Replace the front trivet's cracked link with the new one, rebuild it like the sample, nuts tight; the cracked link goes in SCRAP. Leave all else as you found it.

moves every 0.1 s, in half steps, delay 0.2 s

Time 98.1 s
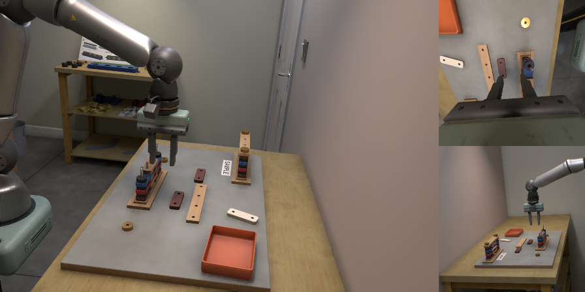C522 R467594448501600500400501507037e379509462

R486506498
hold
R500500500
hold
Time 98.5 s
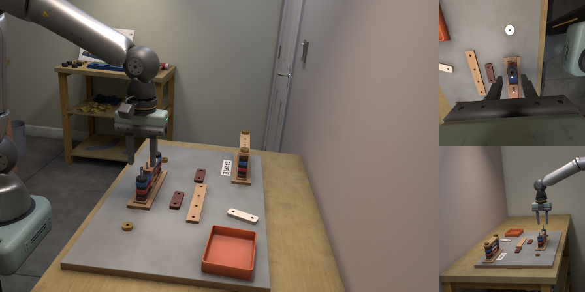C522 R461595447501600500400501507040e375508459

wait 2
R500524500
R500546500
R500548500
R500538500
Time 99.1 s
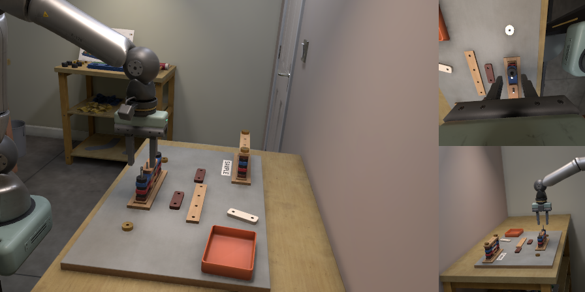C522 R460599447500600500400500507040e377508461

R500520500
R500506500
hold
R500500500499500502483
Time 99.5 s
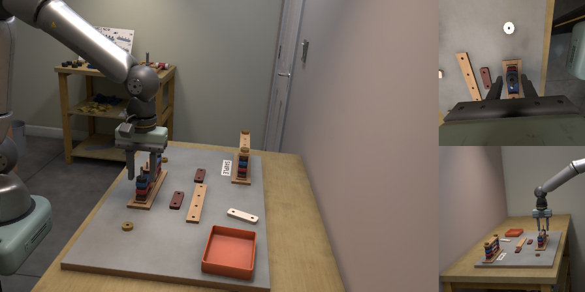C522 R460606446500600500400500507040e380509462

hold
hold
hold
R500496500
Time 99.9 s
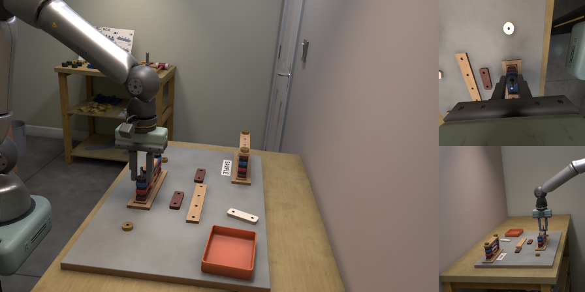C522 R460606446500600500400500507025e380509463

R500480500
R500462500
R500454500
R500454500
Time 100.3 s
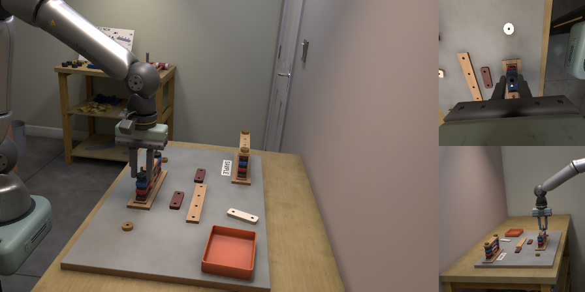C522 R460601446500600500400500507025e378509461

R500474500
R500492500
hold
hold
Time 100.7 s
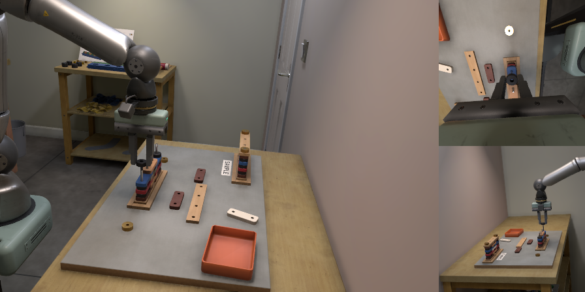C522 R460595447500600500400500507025e375508459

R500488491
R499484478
R495510452
R495544434
R494570440
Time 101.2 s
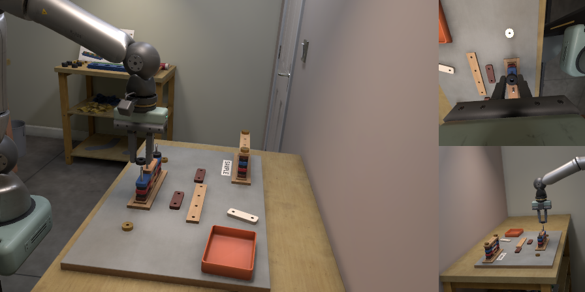C522 R460593443500600500400500507025e376508459

R495586458
R498590475
R499584487
R500560496501500498500
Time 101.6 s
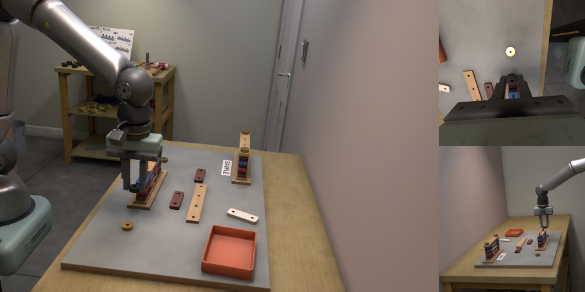C522 R459610431499600500400499507025e387510464

R499536497
R498516499
hold
hold
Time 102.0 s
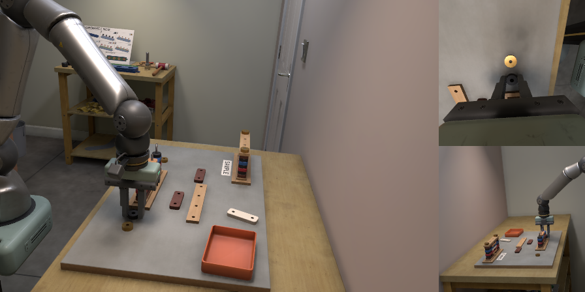C522 R459622430500600500400500507025e393512466

R501502503500500500512
hold
hold
R500498500
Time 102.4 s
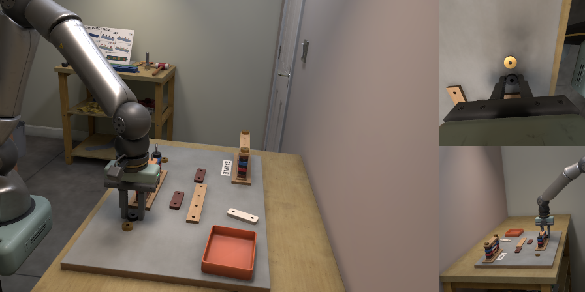C522 R459622430500600500400500507037e393512466

R500484500
R500462500
R501440512
R502420534
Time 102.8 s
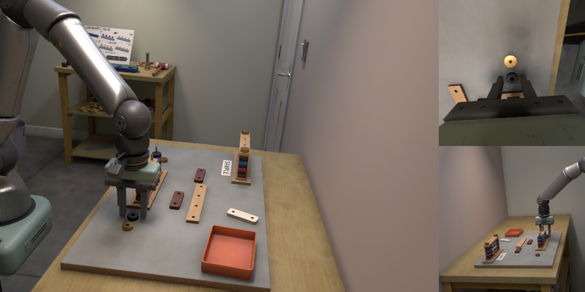C522 R459618430500600500400500507037e391511465

R506420560
R507438582
R508456598
R509470605
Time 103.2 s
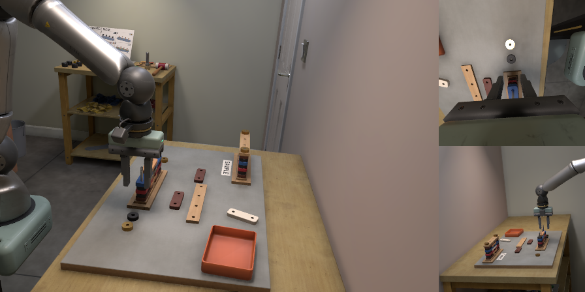C522 R460602443500600500400500507037e378509461

R508486594
R506498573
R504502546
R502502519
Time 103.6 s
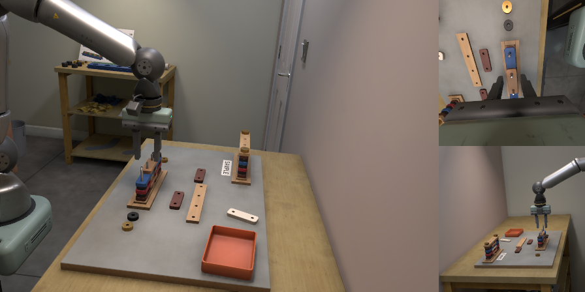C522 R462598463500600500400500507037e376508462

R501500503
hold
R500500500
R500510500
R500524500
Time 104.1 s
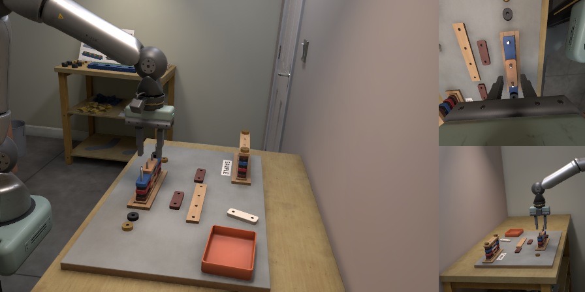C522 R462598465500600500400500507037e377508462

R500534500
R500534500
R500524500
R500510500
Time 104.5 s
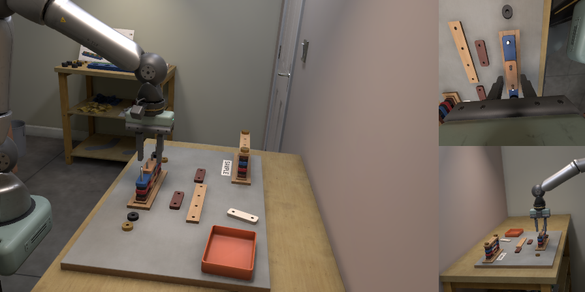C522 R462603465500600500400500507037e379509465

hold
hold
R500500500500500500486
hold
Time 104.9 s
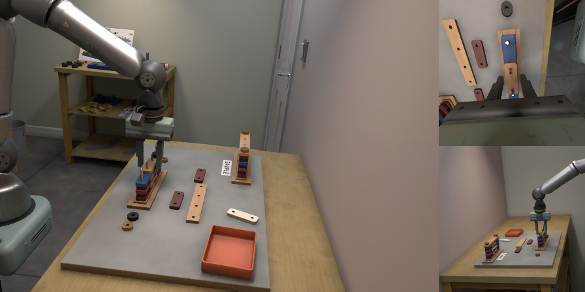C522 R462606465500600500400500507037e380509465

hold
hold
R500492500
R500478500
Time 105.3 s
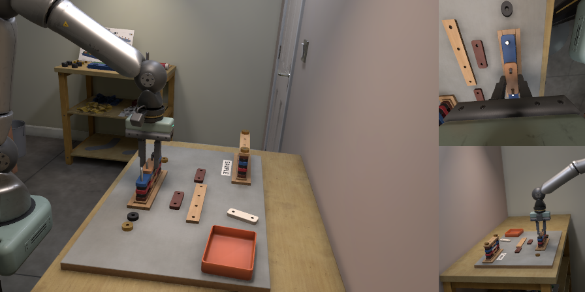C522 R462606465500600500400500507025e380509465

R500466500
R500462500
R500472500
R500488500
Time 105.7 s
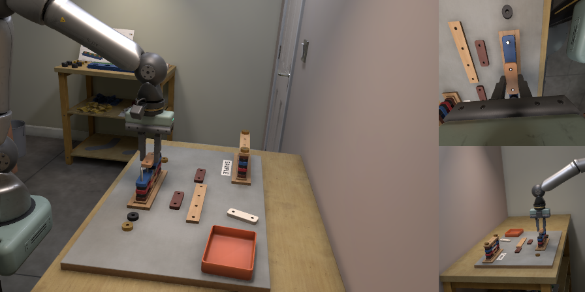C522 R462599465500600500400500507025e377508463

hold
hold
R515490507
R534484513
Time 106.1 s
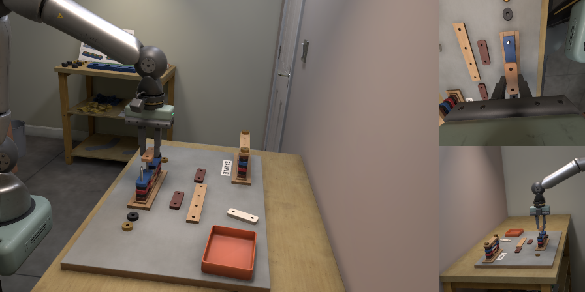C522 R462597465500600500400500507025e377508462

R557502524
R576526532
R575556534e584532576
R561576525e577536563
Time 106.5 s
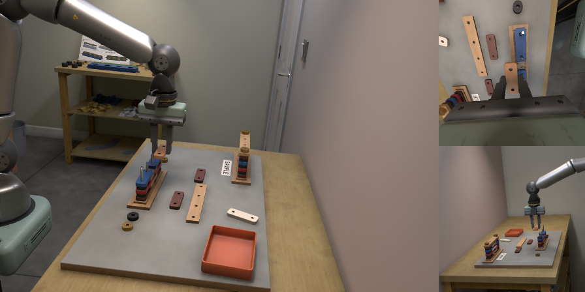C522 R474598470500600500400500507025e388511472

R541586516
R521586507
R507564503
R502540501
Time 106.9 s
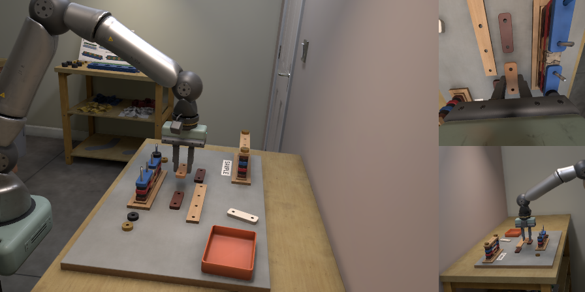C522 R483616474500600500400500507025e402519483

R498518499
hold
R500502500500500500497
hold
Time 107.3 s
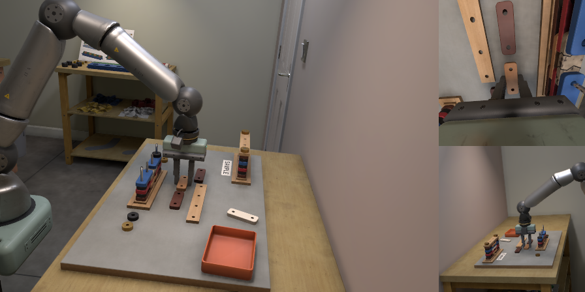C522 R483622474500600500400500507025e404520484

hold
hold
R500502500500500500512
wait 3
R500486500
R500466500
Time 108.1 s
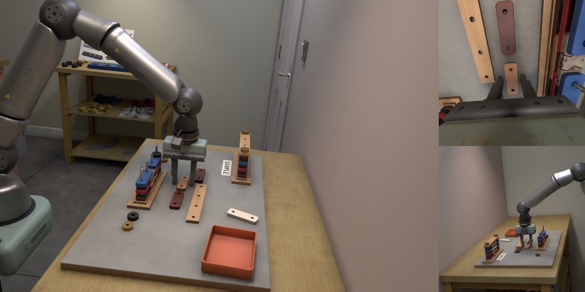C522 R483622474500600500400500507037e405520484

R500440500
R499416502
R489408506
R469414515
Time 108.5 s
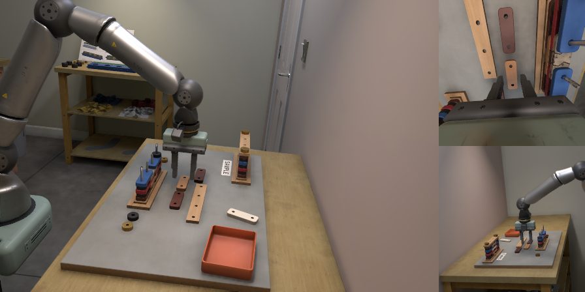C522 R483612475500600500400500507037e399517481

R445434525
R423460533
R425486534500500500503
R442504526
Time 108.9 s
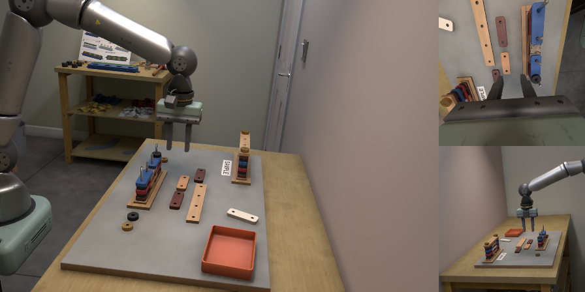C522 R474595479500600500400500507037e385511473

R466510517
R485506509
hold
hold
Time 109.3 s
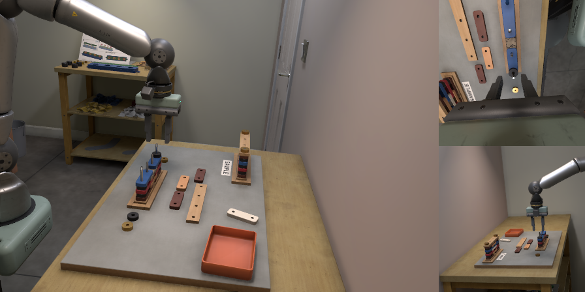C522 R463595484501600500400501507040e378509467

hold
hold
R500524500
R500546500
R500546500
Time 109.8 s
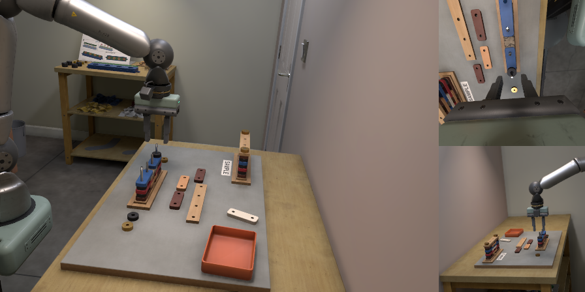C522 R463597484500600500400500507040e379509468

R499538497
R500522500
hold
hold
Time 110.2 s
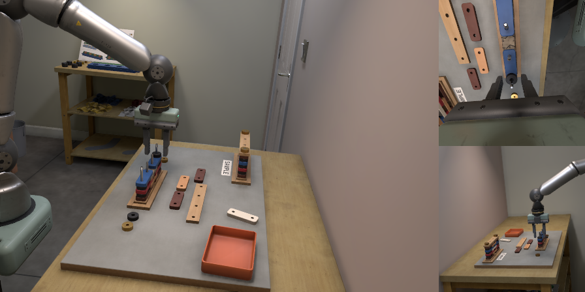C522 R463606484500600500400500507040e381510471

R500500500500500500483
hold
hold
hold
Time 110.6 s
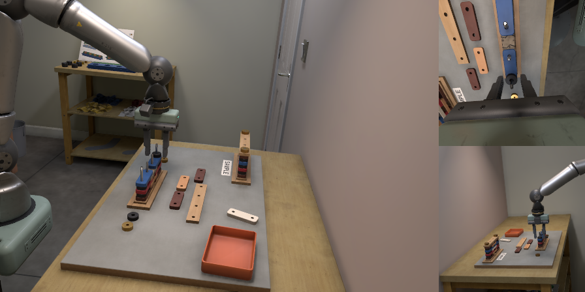C522 R463606484500600500400500507025e381510471

R500496500
R500480500
R500460500
R500452500
R500456500
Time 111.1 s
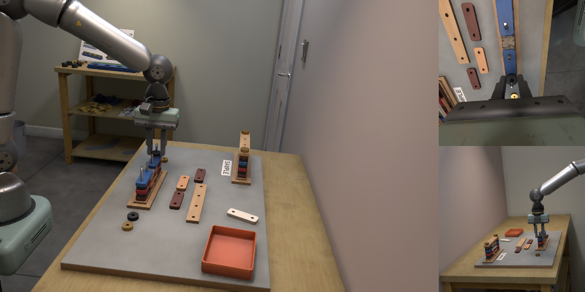C522 R463603484500600500400500507025e380509469

R500474500
hold
hold
hold
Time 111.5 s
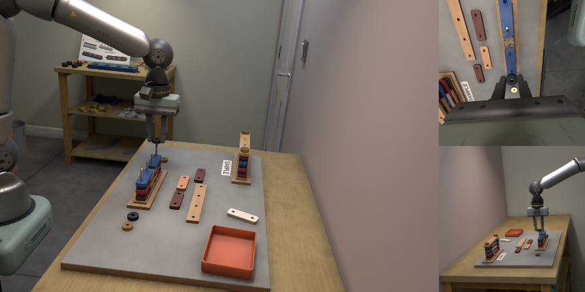C522 R463595484500600500400500507025e378509467

R501490513
R504486530
R505510553
R505542571
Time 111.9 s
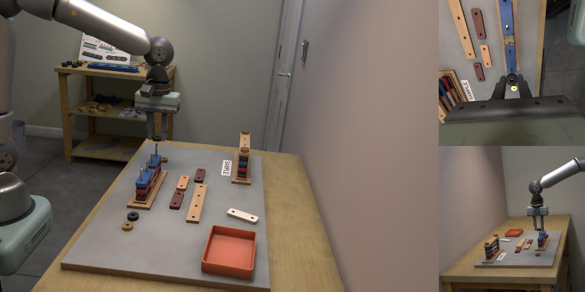C522 R463593487500600500400500507025e379509468

R503570561
R503586537
R503590517500500500500
R499584506
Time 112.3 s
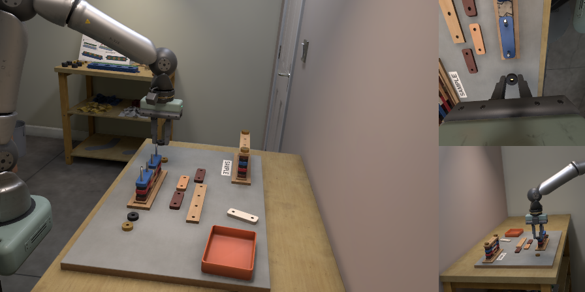C522 R464607499500600500400500507025e384512478

R500560500e519512531
R500534500
R500516500
hold
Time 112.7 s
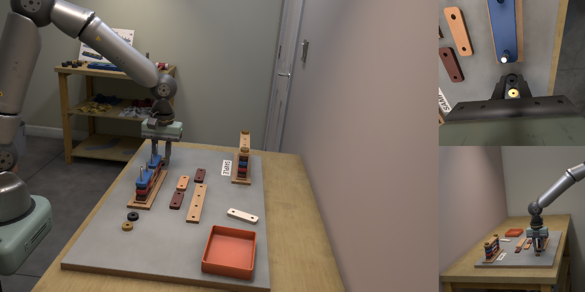C522 R464621500500600500400500507025e389514485

hold
hold
R500500500500500500512
hold
hold
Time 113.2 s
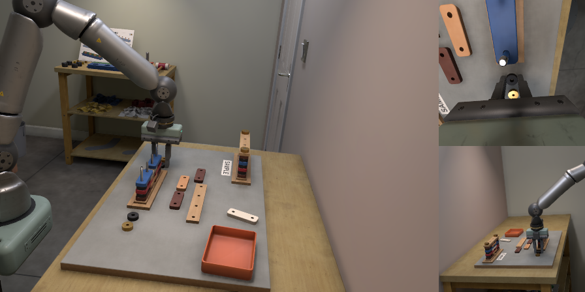C522 R464622500500600500400500507034e389514485

hold
R500492500
R500476500
R499454493
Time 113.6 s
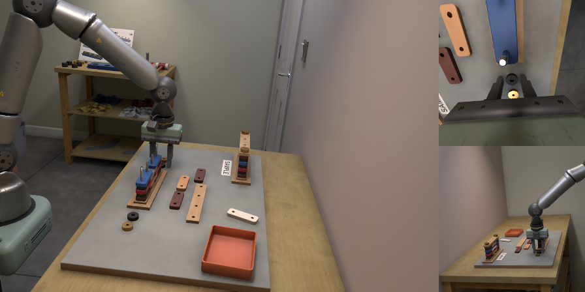C522 R464621500500600500400500507037e389514485

R498434481
R498426466
R498430451
R495440438
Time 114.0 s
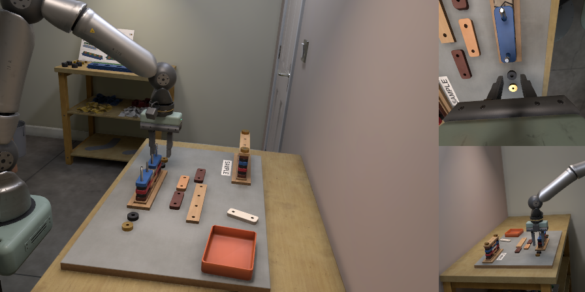C522 R464608496500600500400500507037e384511477

R494450431
R497464435
R496480450
R498492471
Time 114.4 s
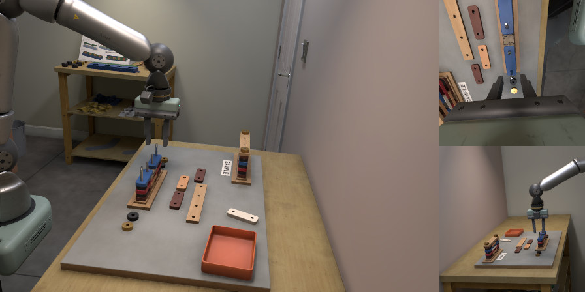C522 R463596481500600500400500507037e378509467

hold
R501500498
hold
hold
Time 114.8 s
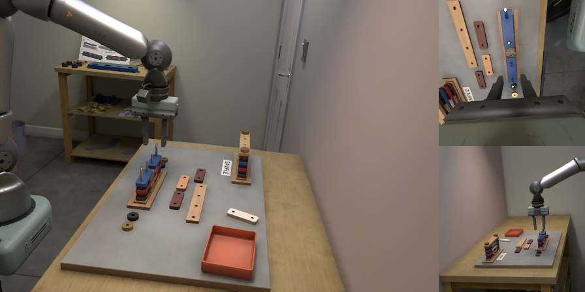C522 R463595477500600500400500507037e378509466

R499516502
R500532500
R500546500
R500550500
R500542500
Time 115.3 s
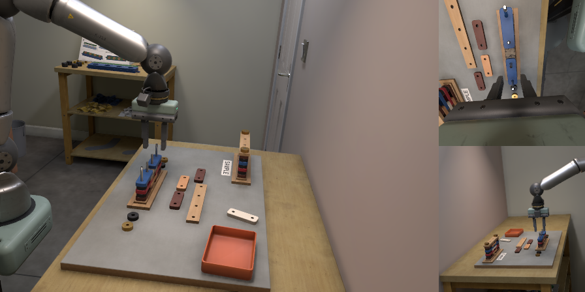C522 R463600477500600500400500507037e380509468

R500526500
R498512499
R500504500
hold
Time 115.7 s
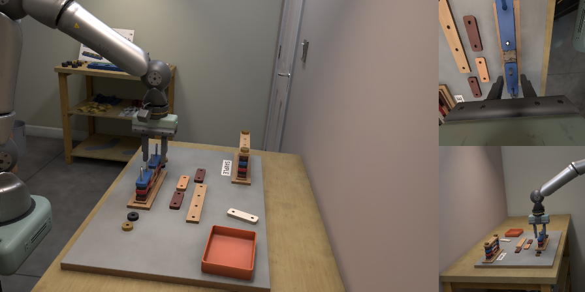C522 R463608477500600500400500507037e382510470

R500500500500500500486
hold
hold
hold
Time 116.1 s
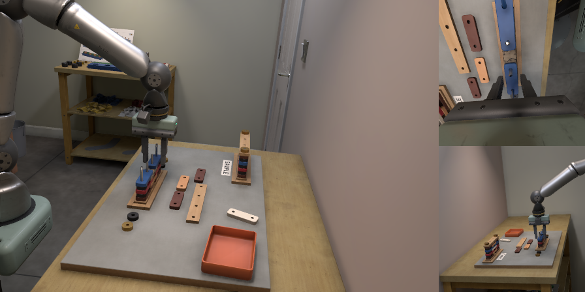C522 R463608477500600500400500507025e382510470

R500496500
R500486500
R500472500
R500458500
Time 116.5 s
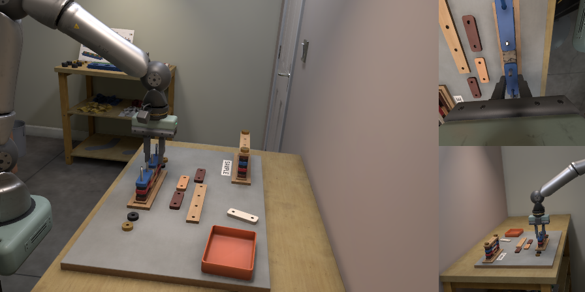C522 R463607477500600500400500507025e381510470

R500452500
R500458500
R500468500
R500482500
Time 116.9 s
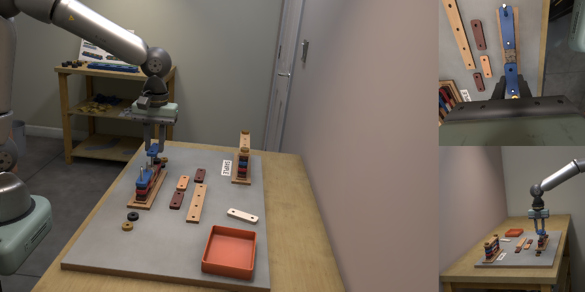C522 R463597477500600500400500507025e378509466

hold
hold
R506486507
R512474517
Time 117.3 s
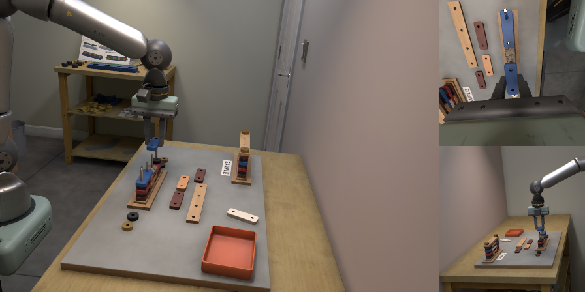C522 R463595477500600500400500507025e377509465

R531486538
R550510560
R555536567
R548554559
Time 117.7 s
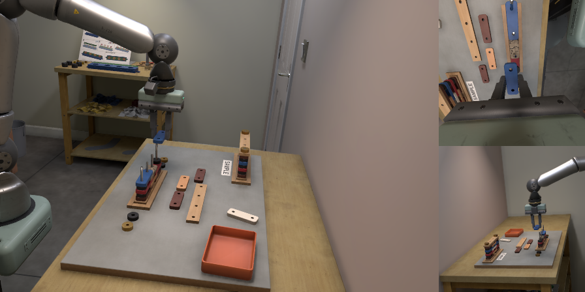C522 R469593486500600500400500507025e383510473

R538572546
R529584533
R515586520
R508578510
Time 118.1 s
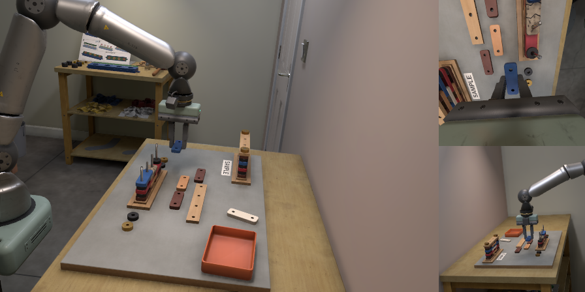C522 R478608496499600500400499507025e395516486

R503556503
R500534500
R499514497
R500504500
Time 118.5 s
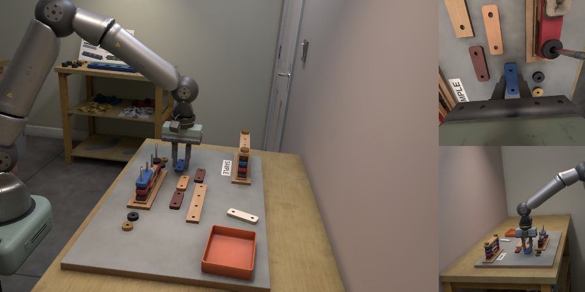C522 R479621498500600500400500507025e400520490

hold
hold
R500500500500500500512
hold
hold
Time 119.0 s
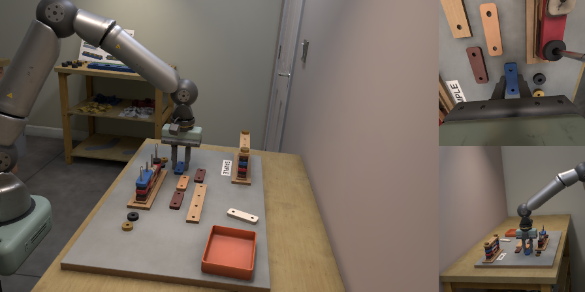C522 R479622498500600500400500507028e400520490

hold
R500488500e494498504
R500466500
R500440500
